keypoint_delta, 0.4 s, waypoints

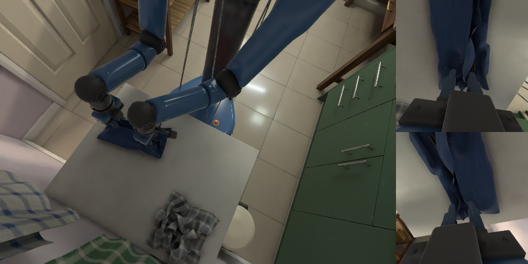R -260 692 252, 1 100 -5, -45 -4 -89, 28. L -126 692 186, -5 100 -2, 45 4 89, 28. Base. Camera 1521, 8 95 30, 100 -8 0

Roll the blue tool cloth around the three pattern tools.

R499501499501500500501501500 L497501498505499502505501502 B501500500
